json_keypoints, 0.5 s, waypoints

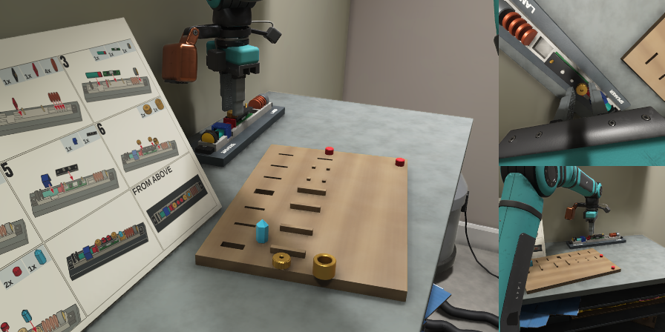R 847 -310 69, 0 0 -100, -97 24 0, 26. Camera 218 395 358, 58 -71 -40, -77 -64 1
{"arm": {"points": [846.7, -309.4, 189.4, 868.7, -315.2, 69.4, 824.3, -304.1, 69.4]}}

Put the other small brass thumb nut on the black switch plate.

{"arm": {"points": [822.2, -299.0, 210.3, 844.1, -304.1, 90.2, 799.5, -294.2, 90.3]}}
